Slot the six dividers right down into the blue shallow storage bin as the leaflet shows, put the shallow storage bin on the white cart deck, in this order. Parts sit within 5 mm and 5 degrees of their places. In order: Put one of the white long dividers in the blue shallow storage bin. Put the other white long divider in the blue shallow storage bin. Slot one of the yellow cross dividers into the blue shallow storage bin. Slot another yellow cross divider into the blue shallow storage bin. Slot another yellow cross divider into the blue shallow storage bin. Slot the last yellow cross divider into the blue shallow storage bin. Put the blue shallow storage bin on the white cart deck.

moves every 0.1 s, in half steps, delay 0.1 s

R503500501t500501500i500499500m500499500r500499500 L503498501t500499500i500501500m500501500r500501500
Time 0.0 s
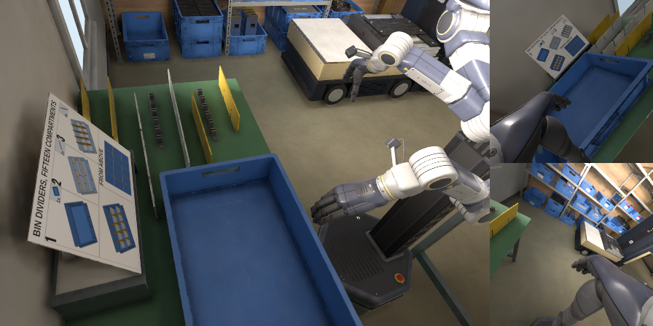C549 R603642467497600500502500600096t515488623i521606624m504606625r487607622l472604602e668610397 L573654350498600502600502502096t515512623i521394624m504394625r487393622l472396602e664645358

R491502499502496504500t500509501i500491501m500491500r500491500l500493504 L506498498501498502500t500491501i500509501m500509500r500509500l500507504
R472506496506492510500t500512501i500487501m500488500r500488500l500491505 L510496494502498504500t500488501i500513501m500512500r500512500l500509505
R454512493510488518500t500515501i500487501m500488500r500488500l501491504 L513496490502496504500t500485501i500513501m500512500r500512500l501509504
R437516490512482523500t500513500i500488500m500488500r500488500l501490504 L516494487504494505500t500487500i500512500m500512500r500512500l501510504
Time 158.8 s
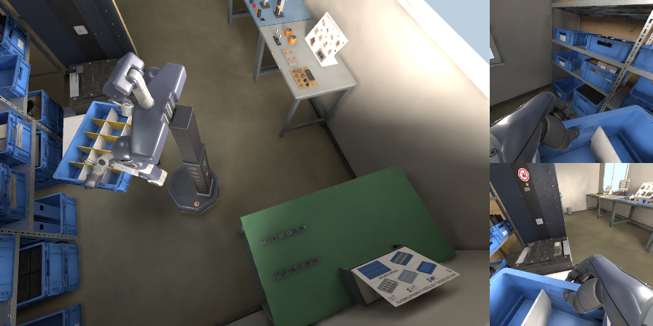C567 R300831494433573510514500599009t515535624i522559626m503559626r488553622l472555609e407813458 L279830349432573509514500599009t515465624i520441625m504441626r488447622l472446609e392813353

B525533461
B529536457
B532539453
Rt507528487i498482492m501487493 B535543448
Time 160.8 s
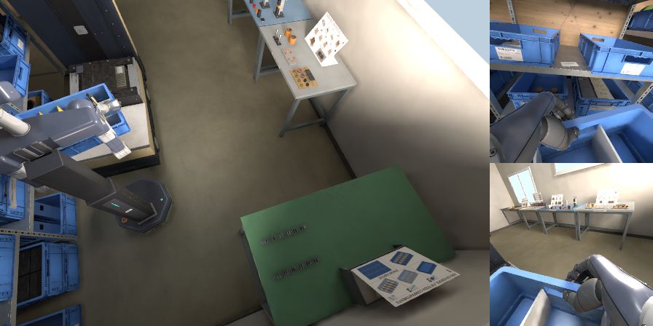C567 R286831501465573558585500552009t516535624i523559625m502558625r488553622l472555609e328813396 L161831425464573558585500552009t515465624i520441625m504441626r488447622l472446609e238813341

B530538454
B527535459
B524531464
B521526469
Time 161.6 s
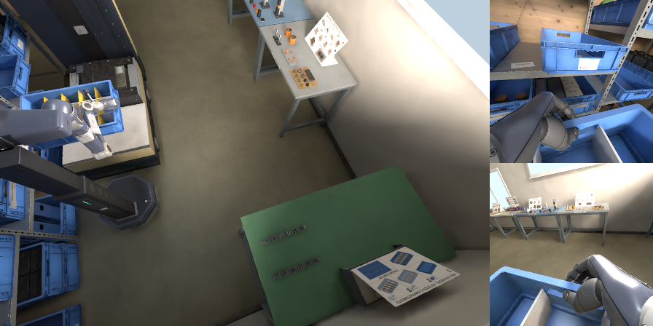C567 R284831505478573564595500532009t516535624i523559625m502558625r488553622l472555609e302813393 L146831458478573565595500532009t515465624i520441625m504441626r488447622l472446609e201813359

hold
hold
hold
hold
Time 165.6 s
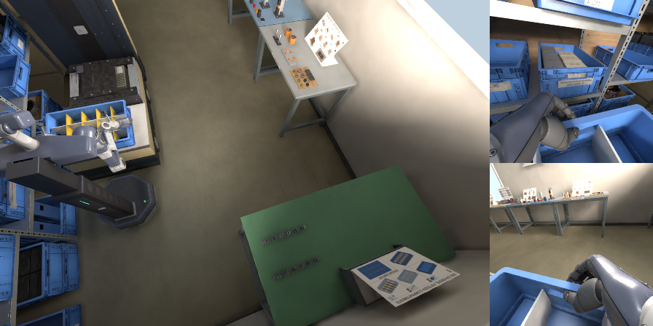C567 R285888505479573565595500531009t514535624i520558625m502558625r488553622l472555609e300868393 L146888460479573565595500531009t515465624i520441625m504441626r488447622l472446609e199868360

R500532496e499540503 L502532495e499540503
R500532496e499540503 L501532497e499540503
R500532496e499540503 L501532497e499540503
R500526496e497540503 L501526497e500540504
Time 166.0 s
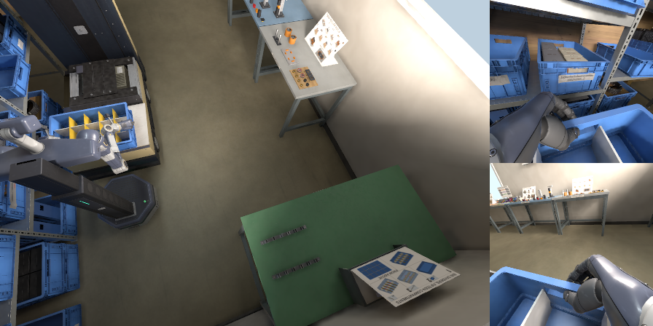C567 R285897505479573565595500531009t514535624i520559625m502558625r488553622l472555609e300877393 L146897460479573565595500531009t515465624i520441625m504441626r488447622l472446609e199877360

R501518497e498540505 L502518495e498540505
R501510497e498528505 L502510495e497528503
R500502496e499512503 L501502497e499512503
L501496497
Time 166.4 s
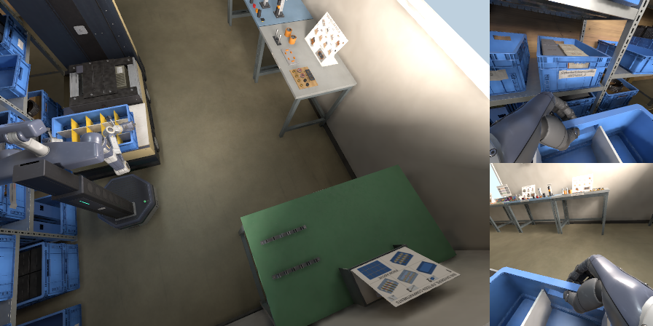C567 R285903505479573565595500531009t514534624i520558625m502558625r488553622l472555609e300885394 L146903460479573565595500531009t515465624i520441625m504441626r488447622l472446609e199885361

hold
hold
hold
hold
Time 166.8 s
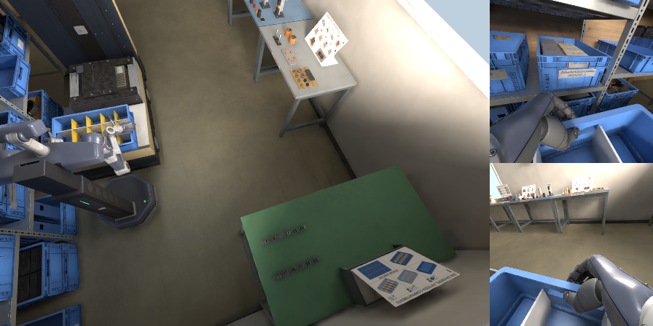C567 R285903505479573565595500531009t514534624i520558625m502558625r488553622l472555609e300885393 L146903460479573565595500531009t515465624i520441625m504441626r488447622l472446609e199885361

R495502515 L495502515
R489512537 L489510537
R481518555 L481518557
R478522564 L479524566
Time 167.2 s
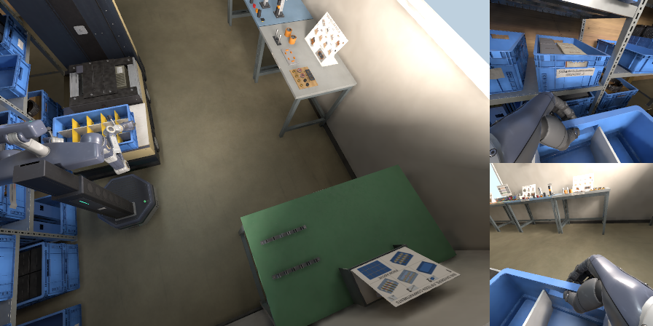C567 R283905509479573565595500531009t514534624i520558625m502558625r488553622l472555609e298886397 L144905464479573565595500531009t515465624i520441625m504441626r488447622l472446609e198886365

R477524569 L477524569
R477524569 L477522569
R477522567 L477522569
R479524566 L479524566
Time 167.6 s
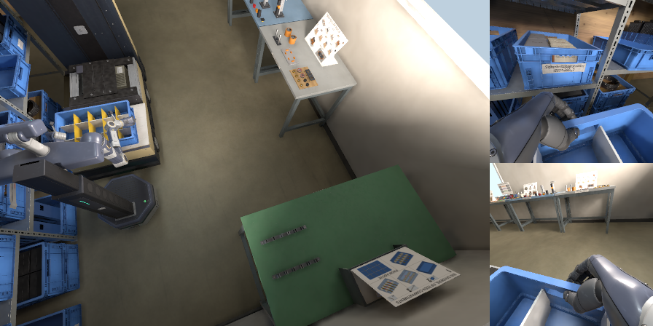C567 R278912525479573565595500531009t514534624i520558625m502558626r488553622l472555609e292885411 L139912480479573565595500531009t515465624i520441625m504441626r488447622l472446609e192885379

R480526559 L480526559
R483530550 L484530551
R487536533 L490536534
R493538516 L494538517
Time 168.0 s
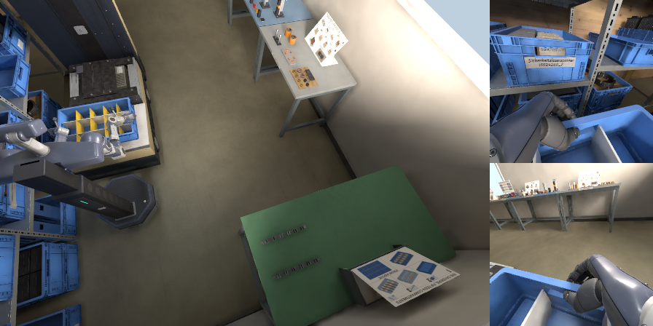C567 R273920539479573565595500531009t514534624i520558625m502558625r488553622l472555609e287881424 L134920495479573565595500531009t515465624i520441625m504441626r488447622l472446609e188881393

R499536503 L499536503
R501526497 L501526497
R502512495 L502512495
hold
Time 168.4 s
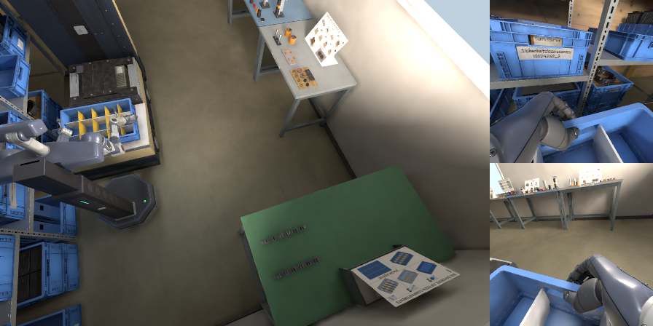C567 R272930542479573565595500531009t514534624i520558625m502558626r488553622l472555609e286879428 L133930497479573565595500531009t515465624i520441625m504441626r488447622l472446609e187879397

R501492497
L502492495
hold
Lt506472488i500518492
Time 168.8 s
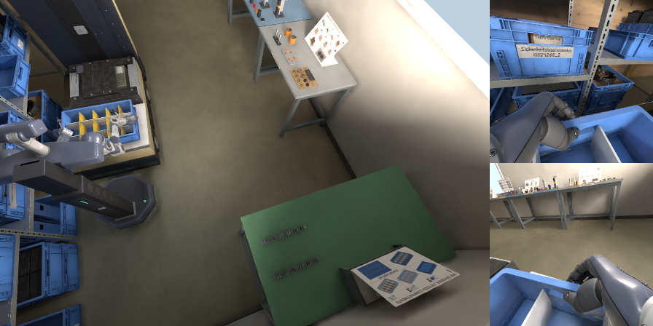C567 R272931542479573565595500531009t514534624i520558625m502558625r488553622l472555609e286879429 L133930497479573565595500531009t515465624i520441625m504441626r488447622l472446609e187879397

hold
R500490496
hold
R500490496
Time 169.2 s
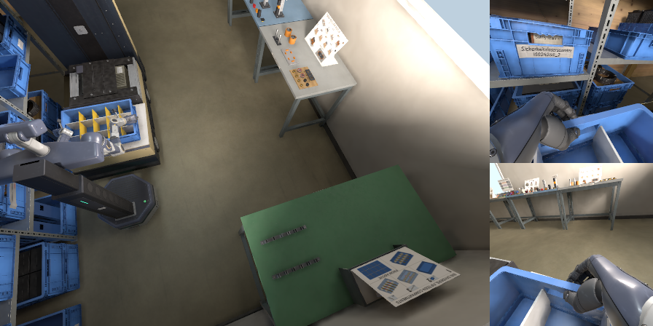C567 R272931542479573565595500531009t514534624i520558625m502558625r488553622l472555609e286879429 L133930497479573565595500531009t516466624i523442625m504442626r488447622l472446609e187879397

hold
hold
hold
L501492497
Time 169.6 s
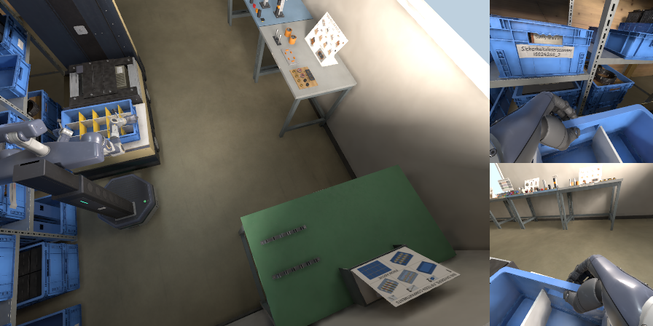C567 R272931542479573565595500531009t514534624i520558625m502558625r488553622l472555609e286879429 L133930497479573565595500531009t516466624i523442625m504442626r488447622l472446609e187879397

R500496496 L501496497
R500500496 L501500497
R501500497 L503500497
R501498497 L503498497
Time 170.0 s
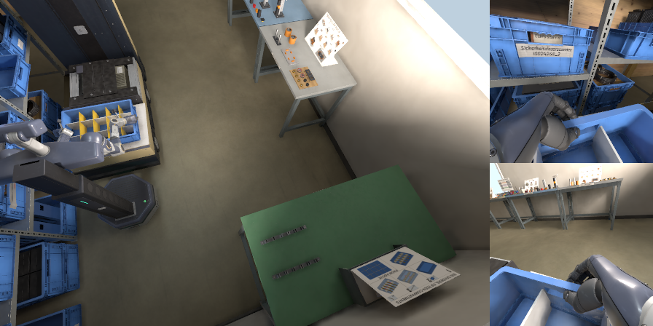C567 R272932542479573565595500531009t514534624i520558625m502558625r488553622l472555609e286879429 L133932497479573565595500531009t516466624i523442625m504442626r488447622l472446609e186879397

R500498496 L503498497
R500500496 L501500497
R500500496 L501500497
R500500496 L503498497
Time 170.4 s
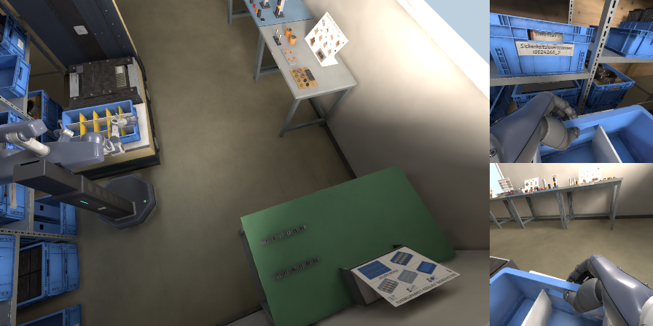C567 R272933542479573565595500531009t514534624i520558625m502558625r488553622l472555609e285879429 L133933498479573565595500531009t516466624i523442625m504442626r488447622l472446609e186879398

R502492495t505528488 L502488495
hold
hold
hold
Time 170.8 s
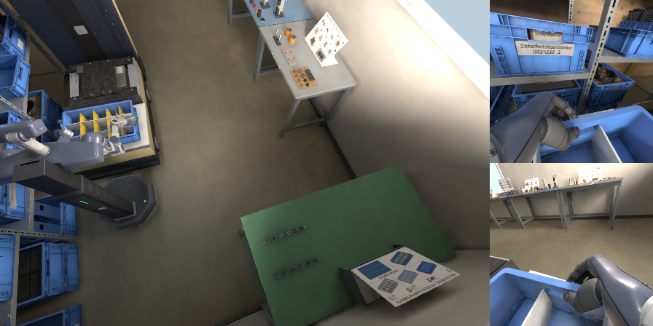C567 R272933542479573565595500531009t514534624i520558625m502558625r488553622l472555609e286879429 L133933497479573565595500531009t516466624i523442625m504442626r488447622l472446609e186879398

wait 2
R499498498t503515495i500490497m501494497 L502500499t503485495i498509496m500507496
R499500498t500501500i500499500m500499500 Lt500499500i500501500m500501500
Rt500498500i500501500m500501500r500502500l500502500 L501498497t500501500i500499500m500498500r500498500l500498500
Rt500497500i500502500m500502500r500503500l500503500 Lt500503500i501498500m500498500r500497500l500497500
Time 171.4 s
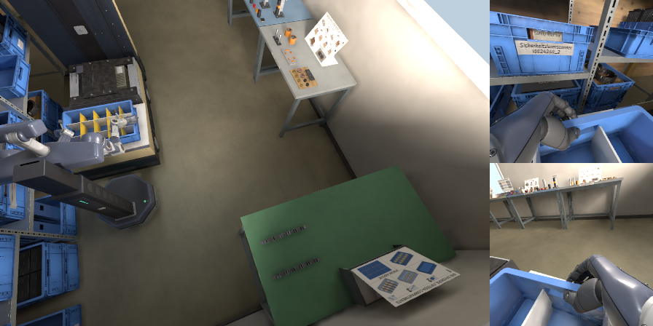C567 R272933542479573565595500531010t514534624i520559626m502559626r488553622l472555609e285879430 L133933498479573565595500531011t516466624i523441625m504441626r488447622l472446609e186878398

R501502497t500497499i500503499m500503499r500505500l500505500 Lt501503499i500497499m500497499r500495500l500495500
Rt501493500i500507499m500508499r500508499l500509500 Lt500507500i500493500m500493500r500492499l500489500
Rt501490500i500512499m501512499r500512500l500513500 Lt500510500i499488500m500489499r500483500l500485501
Ri501508500m502509500l500510500 Li498492500l500488501
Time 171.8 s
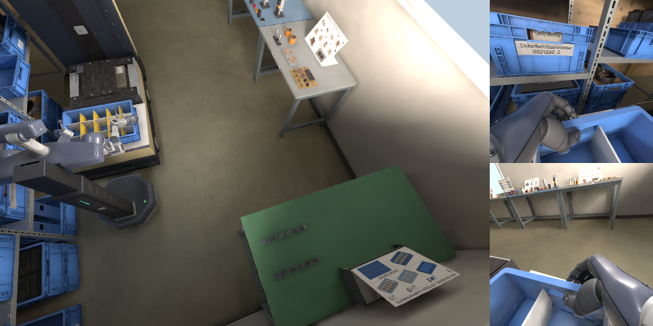C567 R272933542479573565595500531019t514529624i520564625m502564625r488558621l472560609e285878430 L133933498479573565595500531019t516471624i523436625m504436626r488442621l472440609e186878398

Rr500510501l500509500 Lm500496500l500492500
R501496497 L501496497
R501476497r500504500 L501476497
R501452497 L501452497
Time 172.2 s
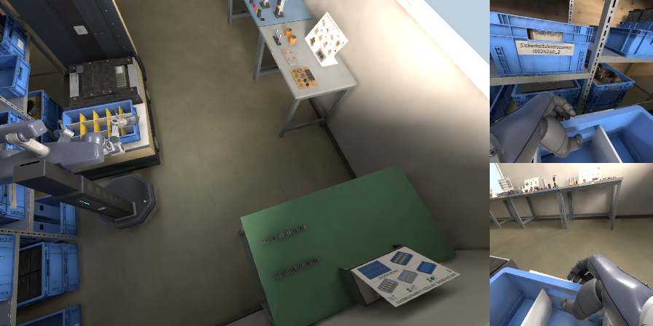C567 R272933542479573565595500531035t515522624i521572625m504572625r488571622l472573609e285879430 L133933498479573565595500531035t515478624i521428625m504428626r487427622l472427609e186878398

R501434497l500501500 L500434496
R502424495 L502424493
R507422480 L507422480
R511426461 L513426463
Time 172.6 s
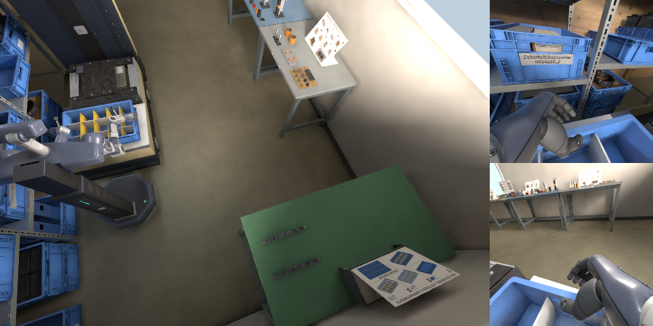C567 R273920542479573565595500531036t515521624i521572625m504572625r488572622l472574609e286880427 L133920497479573565595500531035t515479624i521428625m504428626r487427622l472426609e187880395

R518440441 L518440441
R525452426 L522452425
R525462421 L525462421
R523468427 L523468427
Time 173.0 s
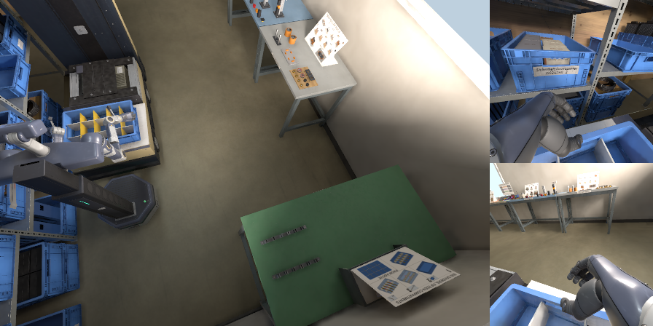C567 R276907530479573565595500531036t515521624i521572625m504572625r488572622l472575609e290884416 L137907485479573565595500531035t515479624i521428625m504428626r487427622l472426609e191884384

R518476441 L518476441
R512482459 L512482459
R507490478 L507490478
hold
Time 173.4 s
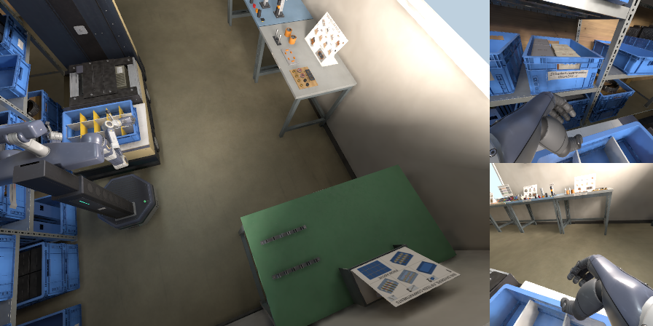C567 R280901517479573565595500531036t515521624i521572625m504572625r488572622l472575609e295885405 L141901472479573565595500531035t515479624i521428625m504428626r487427622l472426609e195885373

hold
L500500500
hold
hold
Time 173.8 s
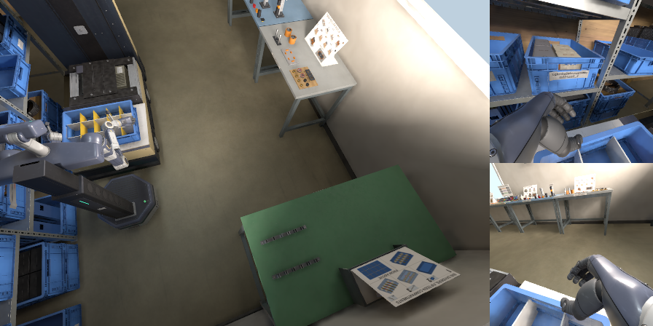C567 R281901516479573565595500531036t515521624i521572625m504572625r488572622l472575609e295885405 L141901471479573565595500531035t515479624i521428625m504428626r487427622l472426609e195885372

hold
R500502500
hold
hold
hold
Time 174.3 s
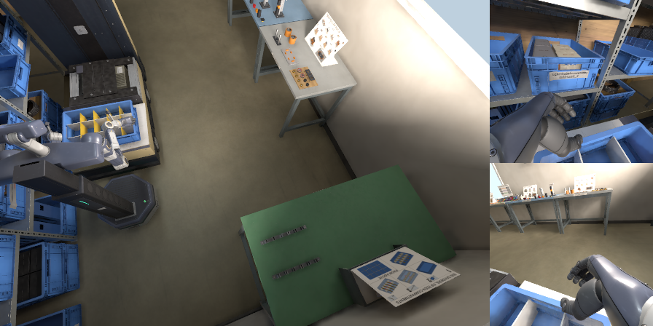C567 R281901516479573565595500531036t515521624i521572625m504572625r488572622l472575609e295885405 L141901471479573565595500531035t515479624i521428625m504428626r487427622l472426609e195885372

R501498497
hold
hold
hold
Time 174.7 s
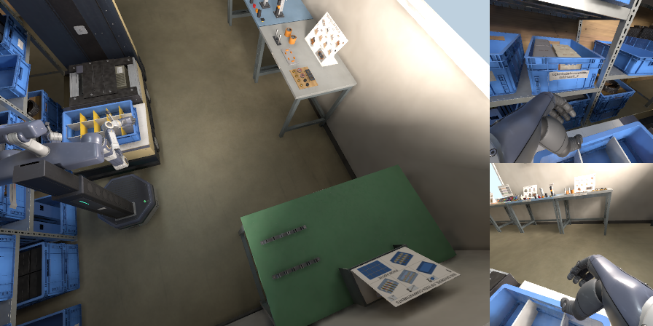C567 R281901516479573565595500531036t515521624i521572625m504572625r488572622l472575609e295885405 L141901471479573565595500531035t515479624i521428625m504428626r487427622l472426609e195885372

hold
hold
hold
hold
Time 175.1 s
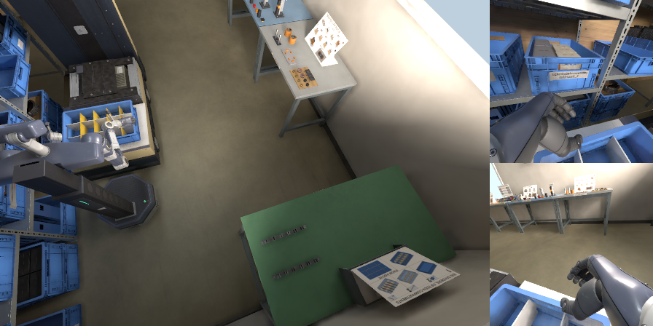C567 R281901516479573565595500531036t515521624i521572625m504572625r488572622l472575609e295885405 L141901471479573565595500531035t515479624i521428625m504428626r487427622l472426609e195885372

done
